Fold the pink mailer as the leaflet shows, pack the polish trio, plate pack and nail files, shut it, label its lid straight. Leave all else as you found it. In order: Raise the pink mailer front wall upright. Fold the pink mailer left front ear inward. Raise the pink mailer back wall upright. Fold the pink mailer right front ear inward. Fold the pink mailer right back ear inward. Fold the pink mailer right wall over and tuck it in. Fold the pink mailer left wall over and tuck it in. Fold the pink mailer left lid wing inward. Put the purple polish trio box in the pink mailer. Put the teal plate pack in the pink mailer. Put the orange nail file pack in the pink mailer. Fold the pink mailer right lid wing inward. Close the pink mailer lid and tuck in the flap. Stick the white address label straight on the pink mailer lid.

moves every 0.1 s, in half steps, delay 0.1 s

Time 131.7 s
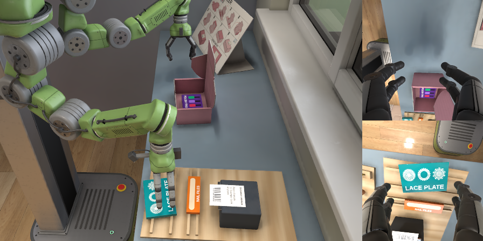C539 R491697418500600500487500599126t518426646i518574647m482574647r482426647e424659446 L503688593501598479600500508075t518546647i518454646m482454646r482546647e439649568

hold
Rt500498499i500502499m500502499r500498499
Rt500491495i500509495m500509495r500491495
Rt500482489i500519489m500519489r500481489
Rt500477484i500525485m500524485r500476485
Rt500481485i500521486m500521486r500479486
hold
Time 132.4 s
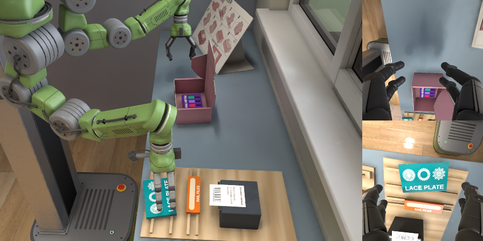C539 R491697418500600500487500599126t518409636i518590638m482590638r482410638e424659446 L503688593501598479600500508075t518546647i518454646m482454646r482546647e439649568

Rt500496496
Ri500502498
hold
Rt500506505i500494504m500494504r500506504
Rt500512509i500488507m500488507r500512507
Rt500511509i500488507m500488507r500512507
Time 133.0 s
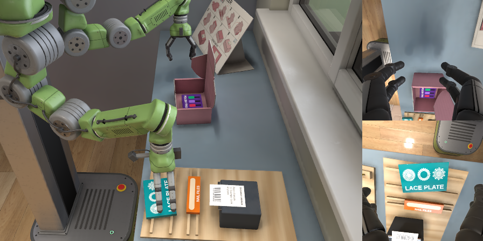C539 R491697418500600500487500599126t518400628i518601630m482601630r482399630e424659446 L503688593501598479600500508075t518546647i518454646m482454646r482546647e439649568

Rt500506504i500490506m500490506r500510506
Rt500504503i500497502m500496502r500503502
Rt500499500i500498501r500502501
Rt500503502i500494503m500495503r500506503
Rt500500501i500498502m500499501r500502502
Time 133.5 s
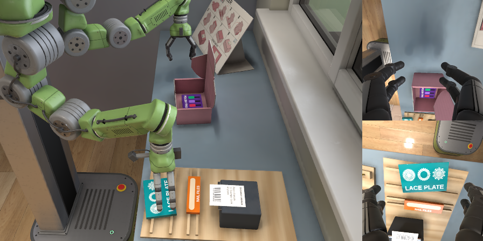C539 R491697418500600500487500599126t518410637i518588637m482588637r482412638e424659446 L503688593501598479600500508075t518546647i518454646m482454646r482546647e439649568

Rt500502501i500498501r500502501
Rt500506503i500492504m500493503r500508504
R489510501500498500500t500502502i500501500m500500501r500499500e487492506 Le500502500
R477532502500496500500t500500501i500502499m500501500r500498499
R475550503
R486560503
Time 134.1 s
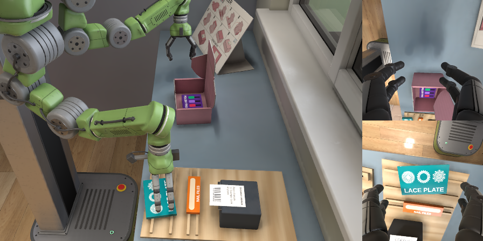C539 R489700418500600501485499599126t518414640i518585640m482585640r482415640e421659447 L503688593502598479600500508075t518546647i518454646m482454646r482546647e439649568

R496556502
R500544500
R499526498
R497510499
hold
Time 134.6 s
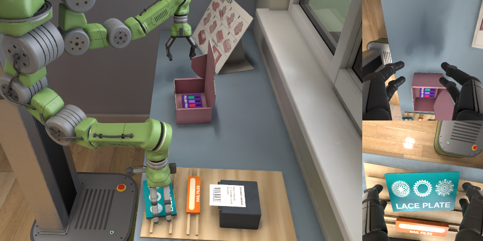C539 R487713419500600500485500599126t518413639i518586639m482586639r482414639e418666448 L503688593501598479600500508075t518546647i518454646m482454646r482546647e439649568

hold
hold
hold
Rt500508505i500495504m500494504r500505504
Rt500513507i500490507m500488507r500511507
Ri500488507m500488507r500512507
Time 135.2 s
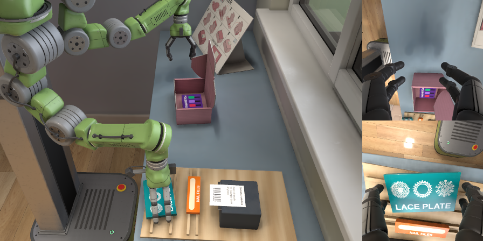C539 R487713419500600500485500599126t518417642i518585640m482584641r482416641e418666448 L503688593501598479600500508075t518546647i518454646m482454646r482546647e439649568

Rt500503501i500493503m500495503r500506503
Rt500497498i500497501m500499501r500502501
Rt500501500i500492503m500493503r500507503
Rt500507502i500486505m500487504r500514505
Rt500509503i500481506m500482505r500519506
Rm500484505
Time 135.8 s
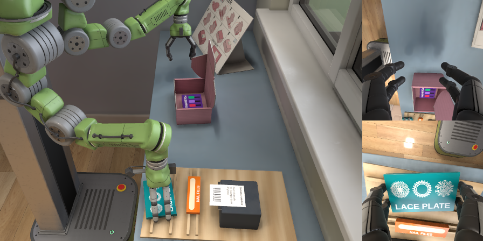C539 R487713419500600500485500599126t518422644i518576645m482576645r482422644e418666448 L503688593501598479600500508075t518546647i518454646m482454646r482546647e439649568

Rt500508503i500484505r500519506
R498500501500498500500m500487505r500518506
hold
R499500498500500500500r500518506
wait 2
R498490501
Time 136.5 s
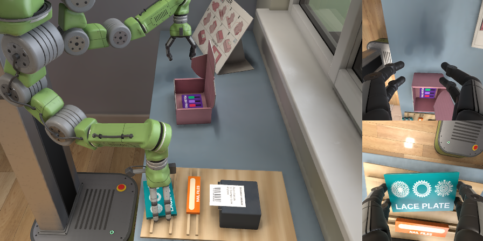C539 R487713419500600500484500599126t518423644i518575645m482576645r482423645e418666448 L503688593502598479600500508075t518546647i518454646m482454646r482546647e439649568

R499474503
R508450521
R517432545t500505502i500488504m500489503r500514505
R531442581500504500500t500504501i500490503m500492502r500512504
R542462609500506500500t500503501i500492503m500493502r500510504
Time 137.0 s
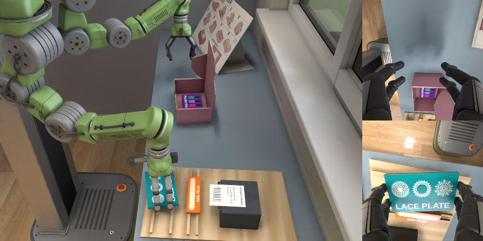C539 R489703424500600500484500599126t518423644i518575645m482576646r482423645e419662449 L503688593501598480600500508075t518546647i518454646m482454646r482546647e439649568

R548472621500504500500i500493503m500494502
R548472626502504499500t500501501i500495503m500496502r500508503
R544474626502506499500
R537478626t500503501i500491503m500493503r500511504
R532482629502504499500t500508503i500485505m500486505r500516506
